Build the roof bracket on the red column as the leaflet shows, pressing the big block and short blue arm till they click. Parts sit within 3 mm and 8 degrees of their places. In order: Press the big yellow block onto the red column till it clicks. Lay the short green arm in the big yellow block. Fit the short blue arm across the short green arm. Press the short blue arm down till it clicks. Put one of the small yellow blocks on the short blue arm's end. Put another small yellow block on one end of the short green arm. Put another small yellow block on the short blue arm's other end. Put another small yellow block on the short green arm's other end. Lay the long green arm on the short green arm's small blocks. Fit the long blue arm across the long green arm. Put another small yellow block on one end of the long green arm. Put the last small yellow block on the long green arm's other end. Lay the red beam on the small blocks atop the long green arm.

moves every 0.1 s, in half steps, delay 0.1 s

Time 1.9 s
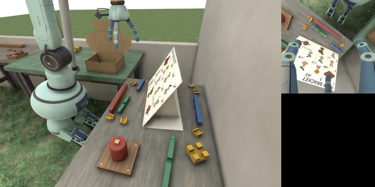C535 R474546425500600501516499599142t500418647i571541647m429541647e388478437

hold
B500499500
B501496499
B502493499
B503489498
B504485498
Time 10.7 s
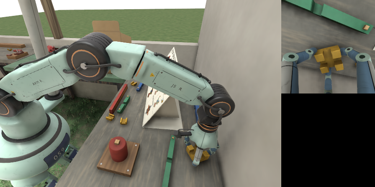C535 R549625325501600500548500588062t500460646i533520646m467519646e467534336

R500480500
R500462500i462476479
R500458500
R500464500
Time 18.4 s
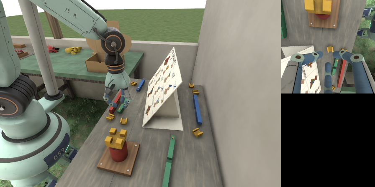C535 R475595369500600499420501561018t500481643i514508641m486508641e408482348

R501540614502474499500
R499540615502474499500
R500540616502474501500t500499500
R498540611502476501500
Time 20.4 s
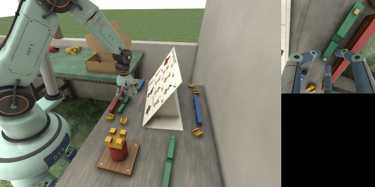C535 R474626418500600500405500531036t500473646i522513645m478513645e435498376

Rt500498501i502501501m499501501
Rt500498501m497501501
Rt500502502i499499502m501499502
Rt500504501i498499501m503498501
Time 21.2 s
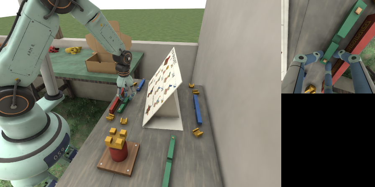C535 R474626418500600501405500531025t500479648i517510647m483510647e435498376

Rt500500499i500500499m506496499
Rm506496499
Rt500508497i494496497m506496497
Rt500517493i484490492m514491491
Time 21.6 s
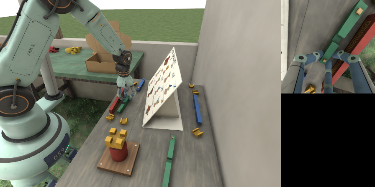C535 R474626418500600500405500531022t500478647i516510646m488509647e435498376

Rt500524489i476486486m521486484
Rt500524487i478485485m521483483
R500496500t500524487i486485489m514483487
R500480500i488485490m513483488
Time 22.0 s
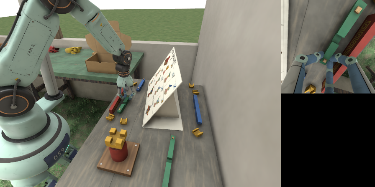C535 R474626418500600500405500531011t500480647i506508643m495508643e435498376

R500464500t500523488i489484490m512482488
R500458500
R500462500i490483490m511481489
R500478500
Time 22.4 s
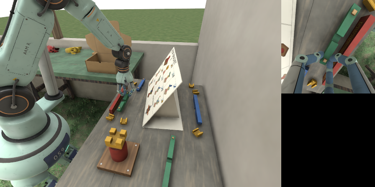C535 R474618418500600501405500531011t500480647i506508643m495508643e431495373

Rt500524487m510481489
R502500499
Ri491483490m508481490
hold
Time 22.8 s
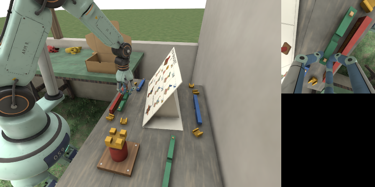C535 R474617418500600501405500531010t500479647i506507643m495507643e431495373

hold
R500478492500506500500t500525486i492483491m507481490
R503456481500516500500i493483491m506481491
R504448455502534499500
R506456434504548501500t500526486i494483492m505480492
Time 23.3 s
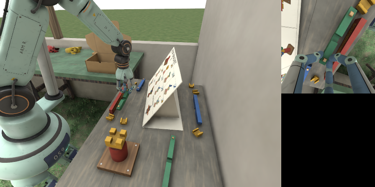C535 R474611415500600501408500539010t500479647i506507643m495507643e426491367

R508464427504556501500
R509470429502560501500
R508474433503560503500i495482492m504481492
R506478434503560503500
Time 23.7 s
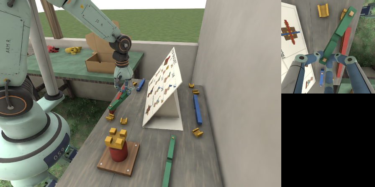C535 R476604400500600504432497574010t500479647i507506643m495506644e420486357

R506478434503560503500
R508478433503560503500
R508478433505560503500
R508480433505560505500
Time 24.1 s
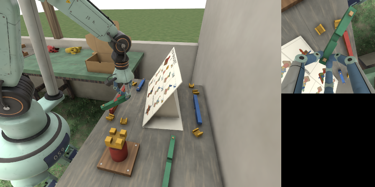C535 R478599385501600508472493596010t500479647i507506643m495506644e414483351

R506480434504560505500
R506478434502560506500
R504480432504560507500t500527485i496482492
R504480432504560507500
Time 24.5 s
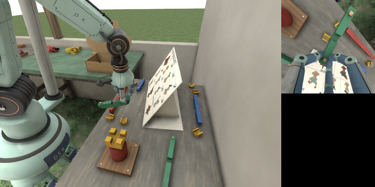C535 R479594371501599511517489598010t500479647i507506643m495506644e409482347

R501482431502560508500
R499482432502560508500
R497482432504560507500
R495484433505558509500
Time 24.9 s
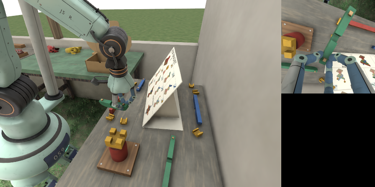C535 R479590356501599515559487580010t500478647i507506643m495506644e406481345

R495486431505560509500
R495486433503558510500
R493486431503560512500
R489486432503560512500
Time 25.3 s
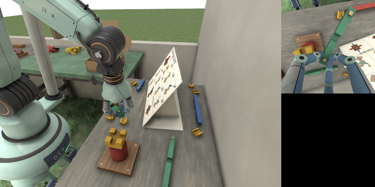C535 R478587341501598518588490546010t500478647i507506643m495506644e405481344

R489488430503558512500
R489488430506558513500
R489492424506558513500t500528484i497482493m503482493
R488500420503554512500
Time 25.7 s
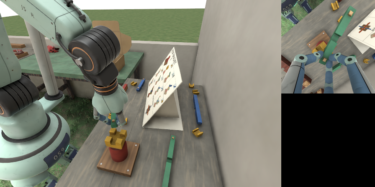C535 R476584326501598522600498503010t500478647i507506643m495506644e406481342

R487514431501540510500
R490526449500528508500
R495530476501514504500
R499528496
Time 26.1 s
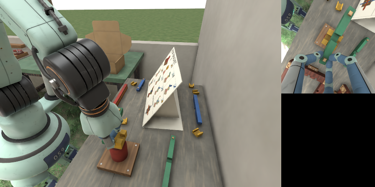C535 R474588313501597523597505476010t500479647i507506643m495506644e411483338

R499518504
hold
R500500500
hold
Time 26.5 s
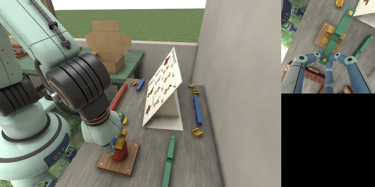C535 R474591313501597523597505475010t500479647i507506643m495506644e412483338

hold
R500502500499500498500
R499506498499500496500
R499508498
R500510500
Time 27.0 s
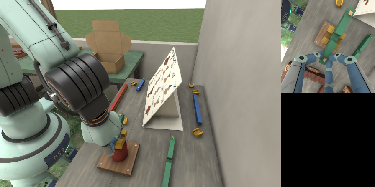C535 R474592313502597523597503475010t500479647i507506643m495506644e411483338

R500512500
R500512500
R500510500
R500510500
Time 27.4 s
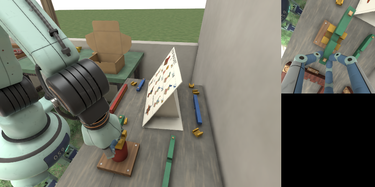C535 R474594313503597523597503475010t500479647i507506643m495506644e412484337

R500512500
R500512500
R500508500
R500504500
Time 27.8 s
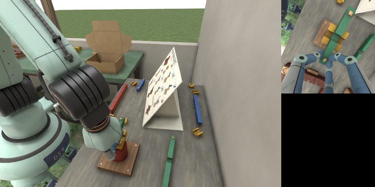C535 R474597313502597523597503475010t500479647i507506643m495506644e414484336

hold
hold
Rt500522489i495489495m504489495
Rt500508497i499496499m501496499
Rt500499500i501500500m499500500
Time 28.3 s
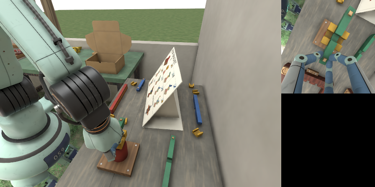C535 R474597313502597523597503475011t500479647i507507643m495507644e414484336

Rt500497500i503501500m497501500
Rt500495500i505502500m495502500
Rt500494499i512505502m486506501
Ri513505502m486505502
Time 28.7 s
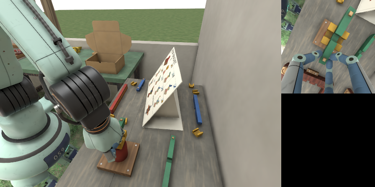C535 R474597313503597523597503475022t500473647i512509644m489509644e414484336

Rt500501499i509504502
R502496499t500498500i509504502m490504502
R500476494m493503501
R501454498i505502501
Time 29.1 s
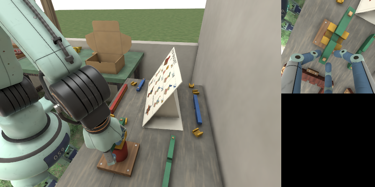C535 R474595312503597523597503475042t500470647i524514647m476515647e413484337

R508458537
R521476581498500501500
R529490610
R532496620498502499500
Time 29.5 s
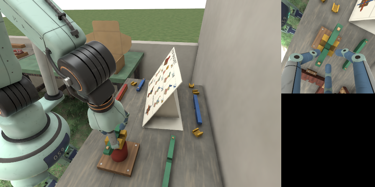C535 R478589327502598522597503475045t500469647i526515647m474516647e408482341

R531500622496502499500
R531500624
R531500622498500501500
R531502624496502499500
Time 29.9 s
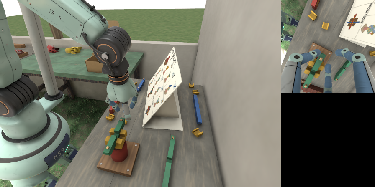C535 R484588353502598518597503474045t500469647i526515647m474516647e409482345

R531502624496502499500
R531502624496502501500
R532502622498502501500
R533502624498500499500
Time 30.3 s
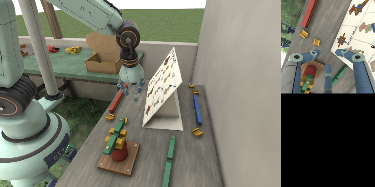C535 R490589379502599514596502473045t500469647i526515647m474516647e417484350

R532502626496500499500
R531502624496502501500
R531502624498502501500
R531502622498502499500
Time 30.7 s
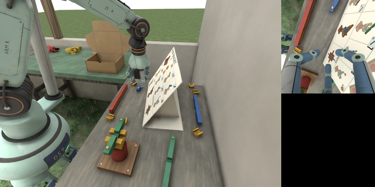C535 R497589406501599510596502472045t500469647i526515647m474516647e428490361

R531502622496502499500
R531502622
R532502622496500499500
R531502622496500499500
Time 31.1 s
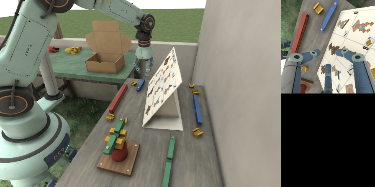C535 R503589432501600506596501471045t500469647i526515647m474516647e438501377

R528504621496502499500
R517508612
R484520561498502499500
R449530498496500499500
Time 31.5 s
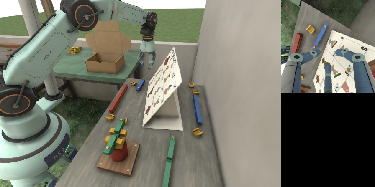C535 R505591454501600503595500470045t500469647i526515647m474516647e443514393

R439544455
R447560444498500501500
R468570461
R486568481
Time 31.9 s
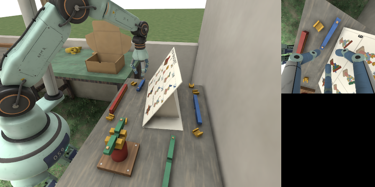C535 R495603444501600501595499470045t500469647i526515647m474516647e439507387

R496554493
R499538498
R500520500
hold
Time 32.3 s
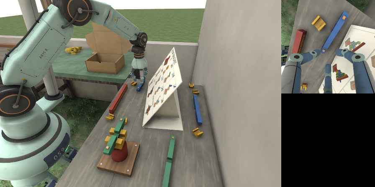C535 R494612444501600500595499470045t500469647i526515647m474516647e441509388

hold
R495520497498502501500
R491544496
R493554498
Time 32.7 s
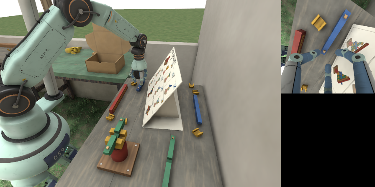C535 R493617443500600500595500469045t500469647i526515647m474516647e442510389

R497552497t500501500i498499500m501499500
R498540499t500507498i491495497m508495497
R498528501t500502500i498499500m501499500
R500514500t500509497i490494496m510494496
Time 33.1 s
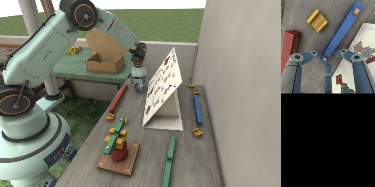C535 R493626443500600499595499469036t500473646i521512646m478513645e444514391

Rt500499501i503502501m498501501
hold
Rt500502501i499500502m500500502
Ri497499501
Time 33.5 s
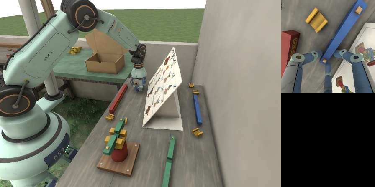C535 R493626443500600500595499469036t500474647i522513646m477513646e444514391

Rt500505500i496498500
Rt500504500i496497500m504498500
Rt500504500i496497500m504498500
Rt500500501i496497500m504497500
